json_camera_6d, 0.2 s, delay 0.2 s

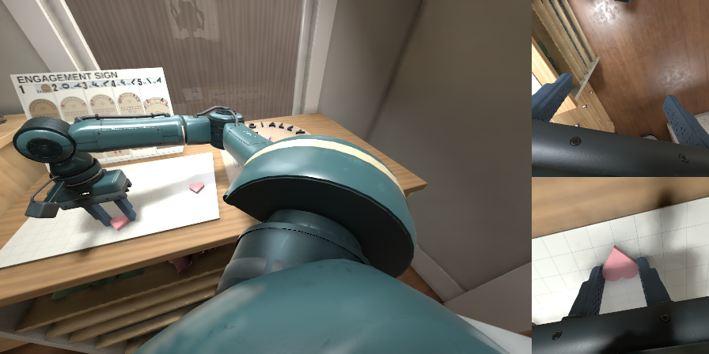R -351 97 425, 1 76 65, -96 19 -21, 41. L -386 136 -72, 0 76 65, -31 61 -73, 110. Base. Head -72 40. Camera 1193, 0 -76 -64
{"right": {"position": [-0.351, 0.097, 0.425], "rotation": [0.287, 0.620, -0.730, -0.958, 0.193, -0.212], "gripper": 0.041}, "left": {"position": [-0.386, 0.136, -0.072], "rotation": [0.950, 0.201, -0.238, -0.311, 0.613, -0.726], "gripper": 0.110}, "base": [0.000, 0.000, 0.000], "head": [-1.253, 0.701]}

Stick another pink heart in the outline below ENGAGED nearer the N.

{"right": {"position": [-0.310, 0.054, 0.421], "rotation": [0.286, 0.621, -0.730, -0.958, 0.192, -0.212], "gripper": 0.031}, "left": {"position": [-0.386, 0.136, -0.072], "rotation": [0.950, 0.201, -0.238, -0.311, 0.613, -0.726], "gripper": 0.110}, "base": [0.000, 0.000, 0.000], "head": [-1.253, 0.701]}
